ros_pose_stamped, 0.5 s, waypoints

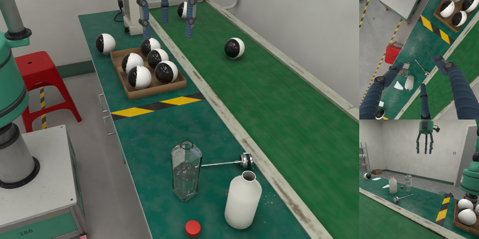R 500 591 400, -1 0 -100, -97 25 1, 92. Camera 1111 380 689, -70 28 -66, 36 93 1
pose: {position: {x: 0.4996, y: 0.5910, z: 0.4004}, orientation: {x: 0.611, y: -0.791, z: -0.003, w: 0.003}}
gripper: {position: 0.0915}

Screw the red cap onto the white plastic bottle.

pose: {position: {x: 0.6245, y: 0.5730, z: 0.3403}, orientation: {x: 0.876, y: -0.482, z: -0.001, w: -0.002}}
gripper: {position: 0.0784}
